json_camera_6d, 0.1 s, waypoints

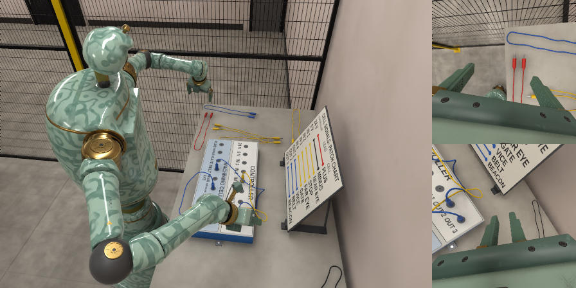R 124 249 973, 67 34 66, 71 -7 -70, 22. L -86 -258 1607, -1 47 88, 91 37 -18, 110. Base. Camera 1024, -2 -74 -67
{"right": {"position": [0.124, 0.249, 0.973], "rotation": [0.190, -0.937, 0.293, 0.714, -0.073, -0.696], "gripper": 0.022}, "left": {"position": [-0.086, -0.258, 1.607], "rotation": [0.410, -0.804, 0.432, 0.912, 0.368, -0.182], "gripper": 0.110}, "base": [0.000, 0.000, 0.000]}

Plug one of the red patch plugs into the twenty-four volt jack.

{"right": {"position": [0.124, 0.249, 0.972], "rotation": [0.190, -0.937, 0.292, 0.714, -0.073, -0.696], "gripper": 0.022}, "left": {"position": [-0.055, -0.229, 1.641], "rotation": [0.219, -0.944, 0.245, 0.974, 0.197, -0.113], "gripper": 0.110}, "base": [0.000, 0.000, 0.000]}
